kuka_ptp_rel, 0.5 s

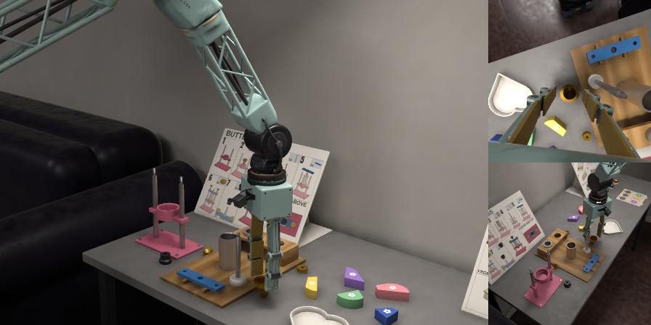R joints 21 58 91 0 31 5, 830 -300 844, 0 0 -100, 43 90 0, 72. Torso joints 223. Camera -228 -1145 1539, 72 62 -29, 66 -75 1

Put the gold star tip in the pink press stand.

GRIP(27.9)
